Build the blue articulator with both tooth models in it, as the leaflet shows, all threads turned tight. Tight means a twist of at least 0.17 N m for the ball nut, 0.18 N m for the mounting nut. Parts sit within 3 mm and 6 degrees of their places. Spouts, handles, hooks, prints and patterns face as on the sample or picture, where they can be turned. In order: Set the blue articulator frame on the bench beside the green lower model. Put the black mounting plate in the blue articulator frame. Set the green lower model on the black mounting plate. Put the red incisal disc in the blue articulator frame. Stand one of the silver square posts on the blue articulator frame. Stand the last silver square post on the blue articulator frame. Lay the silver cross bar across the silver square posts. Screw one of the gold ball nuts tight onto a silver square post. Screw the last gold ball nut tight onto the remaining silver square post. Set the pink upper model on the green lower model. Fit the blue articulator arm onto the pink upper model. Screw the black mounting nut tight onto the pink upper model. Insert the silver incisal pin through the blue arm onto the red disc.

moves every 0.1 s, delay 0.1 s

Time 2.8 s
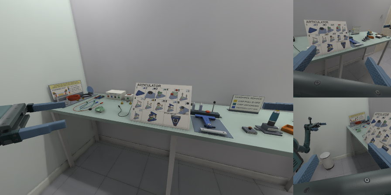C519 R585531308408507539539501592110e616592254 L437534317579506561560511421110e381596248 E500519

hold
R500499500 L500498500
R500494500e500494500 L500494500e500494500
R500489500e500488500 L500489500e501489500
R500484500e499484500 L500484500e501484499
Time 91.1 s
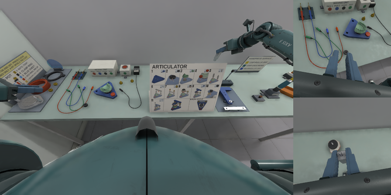C552 R613577401485570570598500521017e613538288 L380579325529571564591501458017e370564219 E500552

B507519500
B509525500
B511529500
B512532500
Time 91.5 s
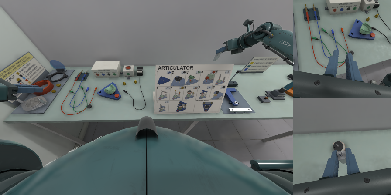C552 R613577401485570570598500521017e614538288 L380579325529571564591501458017e370564219 E500552

B513534500
B513534500
B512533500
R500500500 B511531500
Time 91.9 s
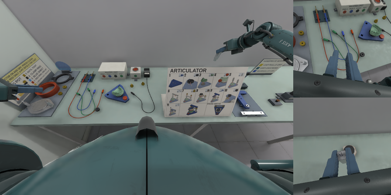C552 R613576401485570570598500521017e614538288 L381580325529571564591500458017e371564219 E500552

B510528500
B509524500
B507518500
B505512500
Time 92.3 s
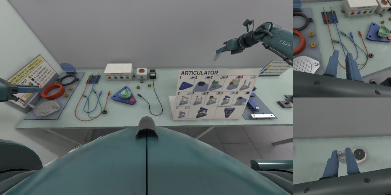C552 R613576401485570570598500521017e614538288 L381580325529571564591500458017e371564219 E500552

B502505500
hold
hold
R492499499500499500500
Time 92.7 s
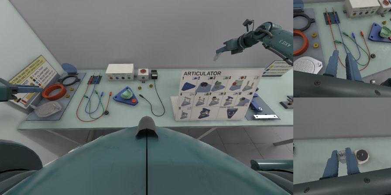C552 R613577401485570570598500521017e613538288 L380579325529571564591500458017e370564219 E500552

R481499498500498500500
R468498496500497500500
R457497495500495500500
R449498494500494500500
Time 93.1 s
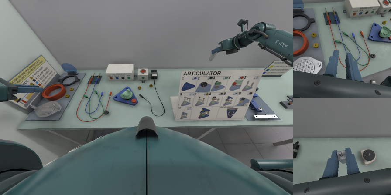C552 R600576400482570569597500526017e614537287 L380579325529571564591500458017e370564219 E500552

R445499493500493500500
R445501492500493500500
R444502492500493500500
R444503491500494500500
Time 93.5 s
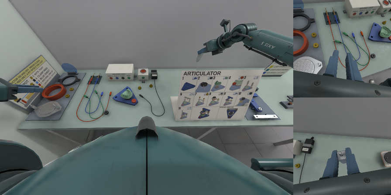C552 R576576397475570567594499535017e613536289 L380579325529571564591500458017e370564219 E500552

R445504491500494501500e490495510
R445505491500493501500
R446506490500493500500
R446507490500493500500
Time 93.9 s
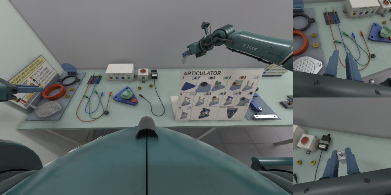C552 R552578393469570564590500544017e608535294 L380579325529571564591500458017e370564219 E500552

R446508490500493500500
R445509489500493500500
R446509489500494500500
R446510488500494500500e477502516
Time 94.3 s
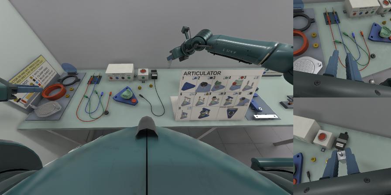C552 R528582389462570561585500553017e600536300 L380579325529571564591500458017e370564219 E500552

R447511488500493500500e474501516
R447513488500493500500
R448514487500494500500
R448515486500494500500
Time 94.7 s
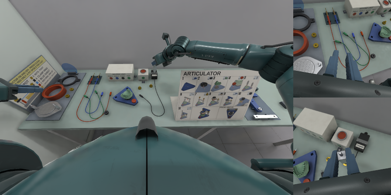C552 R505588383457570557579500561017e588539307 L380580325529571564591501458017e370564219 E500552

R448515486500493500500
R450518486500493500500
R450519486500493501500e466509509
R451522485500494500500
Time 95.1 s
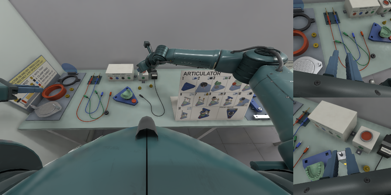C552 R483595378451570552573500569017e573543312 L380580325529571564591500458017e370564219 E500552

R453522484500494500500
R456525483500494500500
R462524485501494500500
R472519488501495500500
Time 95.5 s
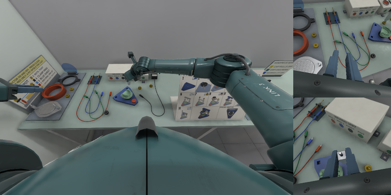C552 R464606371447570547566499575017e559550313 L380579325529571564591500458017e370564219 E500552

R482512492
R492506496
hold
hold
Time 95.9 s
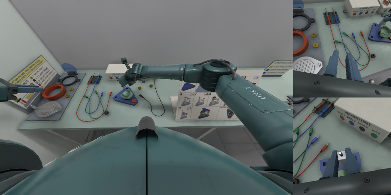C552 R459609369446570546565499576017e555552313 L380579325529571564591500458017e370564219 E500552

hold
R502502504
R503504508499499500500
R505508512499499501500
R506511515
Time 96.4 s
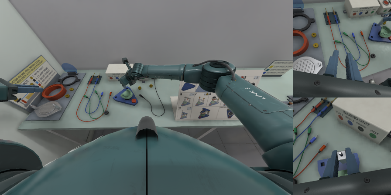C552 R460611372445570545564500577017e554553312 L380579325529571564591500458017e370564219 E500552

R505512513
R504511508
R502509504
R500508501
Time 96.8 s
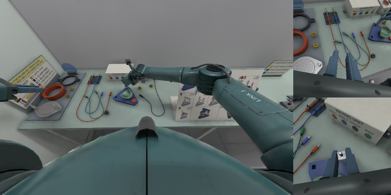C552 R462616376445570546564500577017e553556312 L380579325529571564591500458017e370564219 E500552

R499508500
R500508500499500499500
R500509500
R500511500
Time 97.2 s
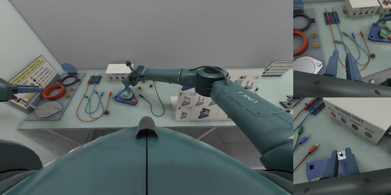C552 R462618376445570545564500577017e551558311 L380579325529571564591501458017e370564219 E500552

R500512500499500499500
R500513500
R500513500499500498500
R500512500
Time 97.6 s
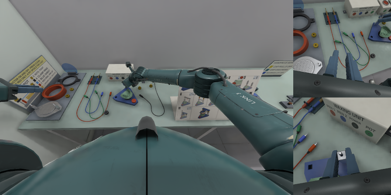C552 R462620376446571545564500577017e550558311 L380579325529571564591501458017e370564219 E500552

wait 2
R500510500
R500511500
R500513500498500499500
R500516500
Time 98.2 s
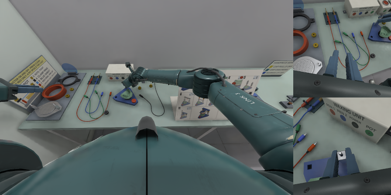C552 R462620377446571545564500577017e550559311 L380579326529571564591501458017e370564220 E500552

R500519500
R500522500498500498500
R500524500
R501526500
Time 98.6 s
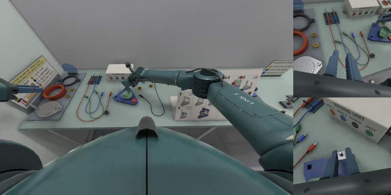C552 R461620377446571545564500577017e549559312 L380579326529571564591501458017e370564220 E500552

R501527500
R501528500497500497500
hold
hold
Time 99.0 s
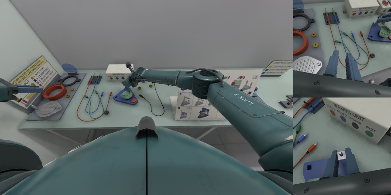C552 R461620378445570545564500577017e549560312 L380579326529571564591501458017e370564220 E500552

R501524499
R502519499498500498500
R502514499e499500500
R502510499498500499500
